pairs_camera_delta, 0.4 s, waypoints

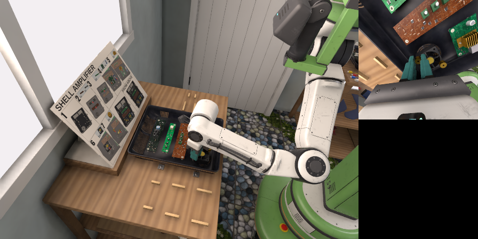R 65 135 878, -7 68 73, 56 -58 59, 17. Base. Camera 778, 7 -69 -72

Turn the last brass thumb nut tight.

position x=+0 y=+0 z=+1 rotation rx=-2.8 ry=+24.2 rz=+25.7 grip=-9 | base forward=+0 left=+0 turn_left=+0.0
